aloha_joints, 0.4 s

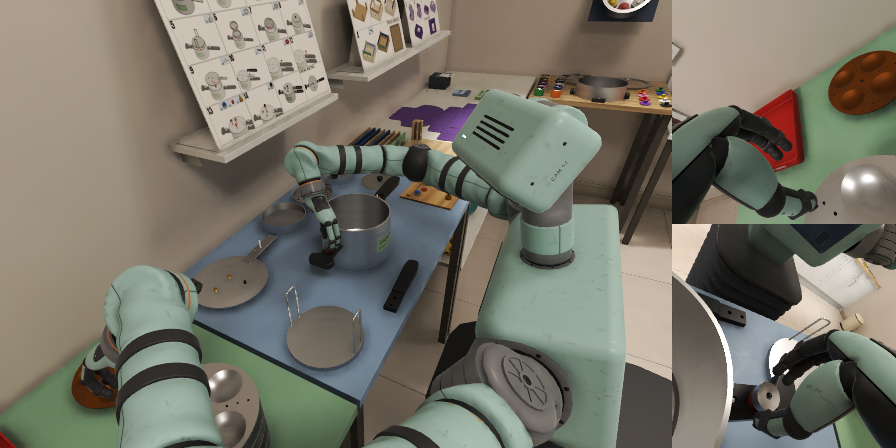R joints 92 47 -60 71 -103 129 42, 526 -124 126, -1 1 -100, -80 60 1, 37, tips 12 15 105, 20 64 105, 5 64 105. L joints 133 98 -110 110 -126 84 -139, 540 388 216, 0 0 -100, -91 -42 0, 44, tips 12 -11 105, 17 -67 105, 3 -68 105. Torso joints 166. Base. Camera 115 512 685, 43 -71 -56, -87 -49 -5
[2.325, 1.704, -1.921, 1.928, -2.194, 1.463, -2.417, 0.55, 0.012, -0.011, 0.105, 0.017, -0.067, 0.105, 0.003, -0.068, 0.105, 1.603, 0.815, -1.040, 1.244, -1.795, 2.247, 0.725, 0.45, 0.012, 0.015, 0.105, 0.020, 0.064, 0.105, 0.005, 0.064, 0.105, 0.166, 0.000, 0.000, 0.000]

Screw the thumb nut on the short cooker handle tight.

[2.326, 1.706, -1.921, 1.929, -2.194, 1.463, -2.418, 0.54, 0.012, -0.011, 0.105, 0.017, -0.067, 0.105, 0.003, -0.068, 0.105, 1.972, 0.655, -1.652, 1.082, -1.909, 2.593, -0.455, 0.46, 0.012, 0.014, 0.105, 0.020, 0.064, 0.105, 0.005, 0.064, 0.105, 0.166, 0.000, 0.000, 0.000]
